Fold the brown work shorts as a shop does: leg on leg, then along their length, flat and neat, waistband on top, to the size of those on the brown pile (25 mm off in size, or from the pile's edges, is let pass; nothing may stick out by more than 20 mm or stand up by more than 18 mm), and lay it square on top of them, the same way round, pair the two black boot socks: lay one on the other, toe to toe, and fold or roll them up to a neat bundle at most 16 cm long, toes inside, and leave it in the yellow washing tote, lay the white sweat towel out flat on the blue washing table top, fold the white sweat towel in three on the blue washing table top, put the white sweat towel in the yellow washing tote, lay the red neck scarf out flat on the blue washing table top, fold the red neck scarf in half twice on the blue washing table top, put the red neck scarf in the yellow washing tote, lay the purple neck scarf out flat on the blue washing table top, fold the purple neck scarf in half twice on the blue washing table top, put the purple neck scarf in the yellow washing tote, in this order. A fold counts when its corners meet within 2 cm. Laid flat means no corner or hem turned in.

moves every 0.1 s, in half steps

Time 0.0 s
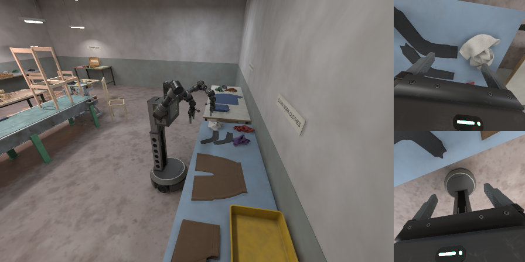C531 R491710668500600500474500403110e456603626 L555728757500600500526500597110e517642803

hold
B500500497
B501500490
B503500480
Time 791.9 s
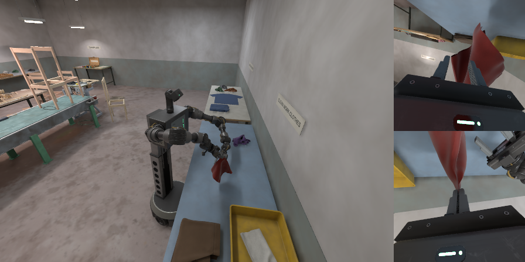C531 R558711509569571515478501597002e474630457 L552751531455531416588500453045e569701647

R501500504500496500500
hold
hold
hold
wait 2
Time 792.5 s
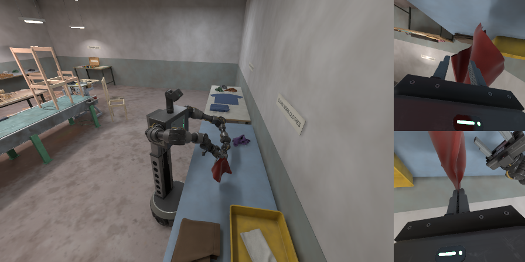C531 R558711509569571516477501597002e474630457 L552751531455531416588500453045e569701647

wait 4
L498498500
L496496501500496502500
L490492502501492504500
L484490503501490506500
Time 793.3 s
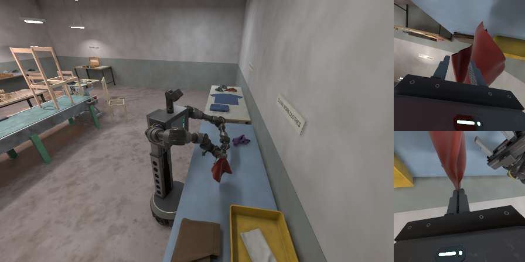C531 R558711509569571516477501597002e474630457 L551750531457530415590502456045e569701648

L478488503501484506500
L474486502501480508500e494506525
L469482499502474510500
L469482497502468514500
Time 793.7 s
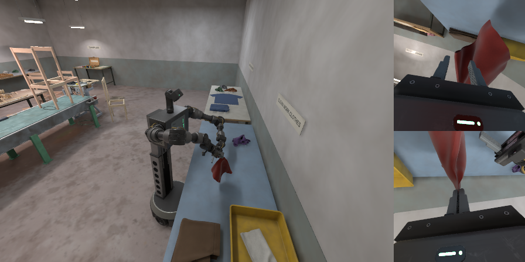C531 R558711509569571516477501597002e474630457 L545747531470529409595508471045e567703653

L468486493503464516500
L476488490502464514500
L481492485502466514500
L487494482502466514500
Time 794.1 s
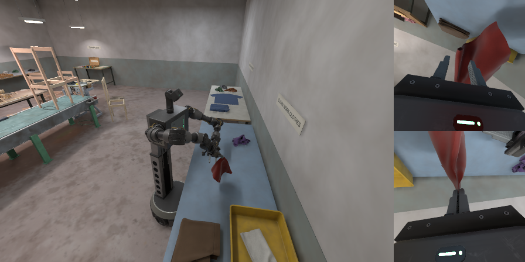C531 R558711509569571516477501597002e474630457 L541745529490529405598519496045e564710655

L490500475502470512500
L493502471502476510500
L497506468501486506500
L501508467
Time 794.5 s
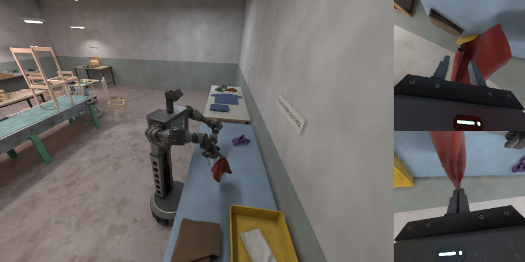C531 R558711509569571516477501597002e474630457 L540745523502530405596525510045e561717649

L502510471
L500508478
L502506486
L501502492e504494489
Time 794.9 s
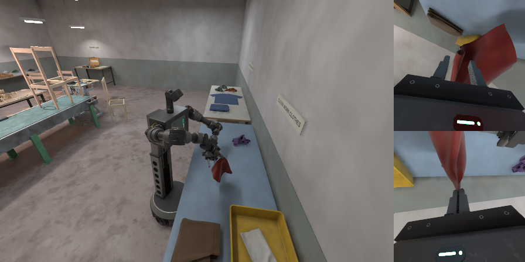C531 R558711509569571516477501597002e474630457 L540747518502530405596524510045e560718645

Le505494493
hold
hold
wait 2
L500502498
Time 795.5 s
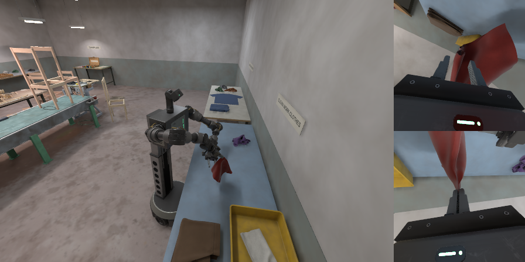C531 R558711509569571516477501597002e474630457 L540747518502530405596524510045e561718644

L501502494500500500495
L500504486
L501506480500500500492
L500508476
